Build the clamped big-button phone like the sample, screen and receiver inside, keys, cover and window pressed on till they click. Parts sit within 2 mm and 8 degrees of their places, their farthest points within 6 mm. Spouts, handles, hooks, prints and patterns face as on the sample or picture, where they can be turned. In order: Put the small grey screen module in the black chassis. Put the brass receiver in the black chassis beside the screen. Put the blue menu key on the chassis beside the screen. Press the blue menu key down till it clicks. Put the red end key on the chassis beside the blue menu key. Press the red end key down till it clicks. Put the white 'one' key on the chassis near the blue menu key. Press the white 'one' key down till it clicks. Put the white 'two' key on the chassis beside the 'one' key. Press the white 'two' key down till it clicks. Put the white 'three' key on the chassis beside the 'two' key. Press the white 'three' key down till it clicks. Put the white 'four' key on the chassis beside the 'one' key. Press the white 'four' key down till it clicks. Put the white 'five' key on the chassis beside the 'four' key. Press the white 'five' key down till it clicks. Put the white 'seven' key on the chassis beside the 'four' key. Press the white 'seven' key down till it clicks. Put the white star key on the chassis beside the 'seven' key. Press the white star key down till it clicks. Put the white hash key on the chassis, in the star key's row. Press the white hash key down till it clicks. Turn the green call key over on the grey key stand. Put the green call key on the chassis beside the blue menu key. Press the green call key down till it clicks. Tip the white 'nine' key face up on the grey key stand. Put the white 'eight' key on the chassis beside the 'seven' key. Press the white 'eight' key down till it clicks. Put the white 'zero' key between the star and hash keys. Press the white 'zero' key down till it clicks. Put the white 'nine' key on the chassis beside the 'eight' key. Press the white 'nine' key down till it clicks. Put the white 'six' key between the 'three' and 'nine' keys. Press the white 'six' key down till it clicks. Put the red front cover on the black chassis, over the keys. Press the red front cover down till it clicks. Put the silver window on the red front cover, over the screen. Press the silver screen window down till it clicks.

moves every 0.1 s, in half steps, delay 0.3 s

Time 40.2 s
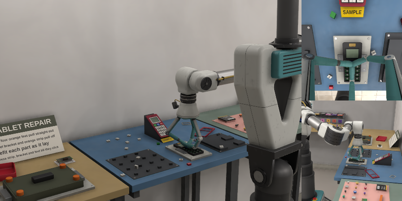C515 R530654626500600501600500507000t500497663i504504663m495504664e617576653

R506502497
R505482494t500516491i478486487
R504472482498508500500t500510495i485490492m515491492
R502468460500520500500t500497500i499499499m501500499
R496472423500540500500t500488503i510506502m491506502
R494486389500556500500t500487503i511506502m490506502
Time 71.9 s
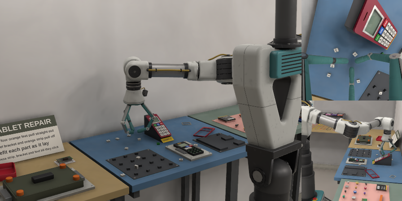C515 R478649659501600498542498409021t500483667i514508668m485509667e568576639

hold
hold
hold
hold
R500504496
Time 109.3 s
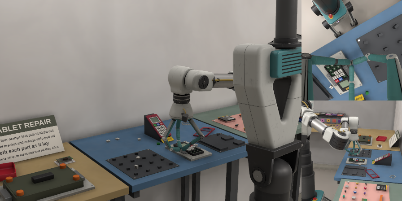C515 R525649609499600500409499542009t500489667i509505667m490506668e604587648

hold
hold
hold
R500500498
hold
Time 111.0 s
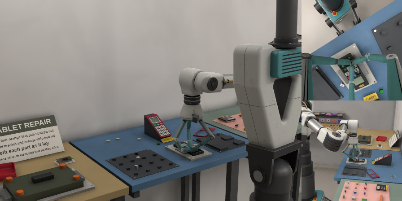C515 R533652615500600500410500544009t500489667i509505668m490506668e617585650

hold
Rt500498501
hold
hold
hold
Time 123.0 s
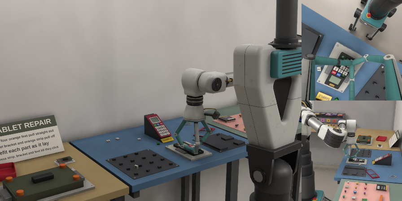C515 R535652612500600500417500444000t500495667i505503667m495503668e618580652

R500530496
R500528496498502498500m525485484
hold
hold
R502504496
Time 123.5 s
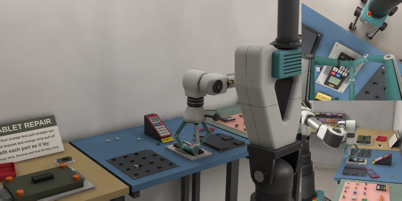C515 R535653613498600501418499443000t500497663i505502664m496503664e618580652

R500484498t500519489i476486485m524486485
R489474507498506496500t500512493i483491490m517490490
R474470519500514498500t500497499i498499498m502499498
R447474544500528500500t500487502i509505501m491505501
R420484568500542500500t500487503i510506502m489506502
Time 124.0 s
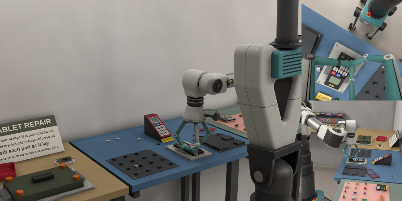C515 R535652613500600500417500444000t500497665i505502666m496503666e618579652

R400492586500552500500t500491503
R389496596500558500500t500497501
R384496600502562500500e420494493
R384498604502562500500e413492490
R384496604502562500500e407490486
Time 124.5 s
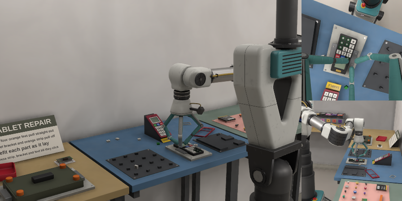C515 R522650624500600500406500465020t500483668i514508667m486508668e611578652

R384498604502562502500e402494479
R386502600502560502500e398494473
R393510595502556502500e397496467
R413518577502546502500e411500468
R438520556502534500500
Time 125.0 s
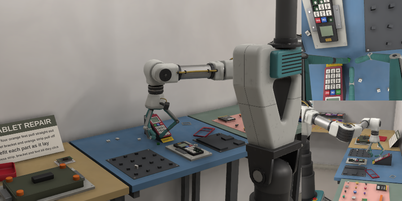C515 R497649647501600499401501511021t500483668i514508668m485509668e588576649

R464516532504520500500
hold
hold
R500500500502502502500
hold
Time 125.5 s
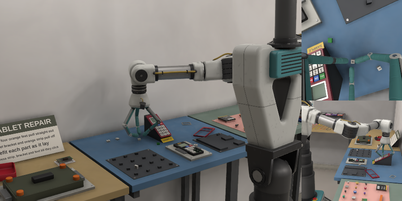C515 R484653657501600500405501532021t500483668i514508668m485509668e576576644

R500498498
hold
R498504498
R498510498500502500500
R500514498
R500516498
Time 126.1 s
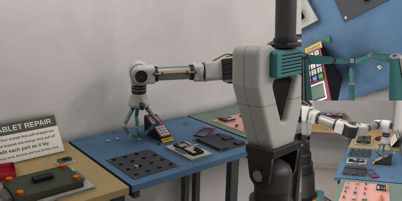C515 R484653658500600500406500533021t500483668i514508668m485509668e575576644

R500512498
R500510498
hold
hold
hold
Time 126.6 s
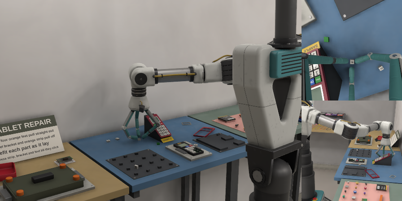C515 R484656658500600500406500534021t500483668i514508668m485509668e575578643

Rt500505500i496498500m505497500
hold
Rt500505500i495498500
Rt500505500i496498500m505497500
Rt500505500i496497500m505497500
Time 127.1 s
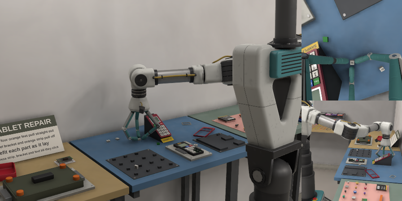C515 R484657658500600500406500534016t500486668i513507668m487507668e575578643

Rt500501499i499499499m501499499
Rt500501498i497498497m502499497
Ri497499497
hold
Ri498499499m501499500
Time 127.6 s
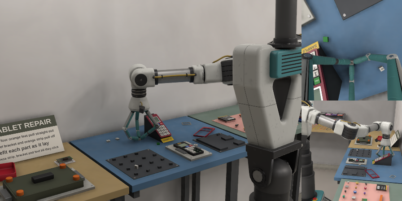C515 R484656658500600500406500534009t500490668i511506669m491505668e575578643

hold
hold
R500486496
R505474494500496500500
R520456484500482500500
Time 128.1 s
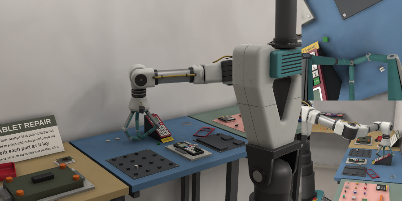C515 R484657658500600500406500534009t500490667i510506668m491505667e575578643

R540444468500460500500
R568452447500432500500
R592466430500408500500e596482539
R612482418500390498500e609488536
R620490411500382498500e611490530
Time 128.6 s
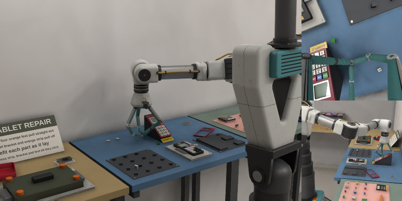C515 R489649655499600500402499518009t500490667i510506668m491505668e581576646

R623496409498378498500e608492524
R623498407498378498500
R621498407498378498500m502500499
R621498407498378498500
R619498408498380498500
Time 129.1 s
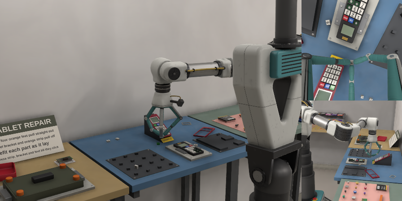C515 R509647640499600501413500450009t500490667i510506668m491505668e599574652

R616500412498382498500m502499499
R601504423500398498500
R581510438500418498500e561492497
R551516459500448498500
R527518477498472498500
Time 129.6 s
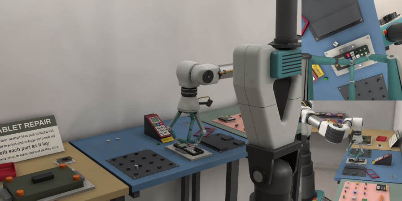C515 R533648623499600500478500403009t500490667i510506668m491505667e618572654

R509514487
R503508494
hold
R500500498
hold
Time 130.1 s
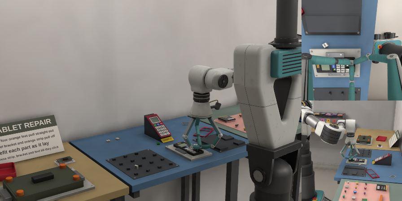C515 R542651617500600500508500400009t500490667i510506668m491505667e625572653

hold
R498488498
R496478496
R482466484
R463466468
R434480444
R412502426
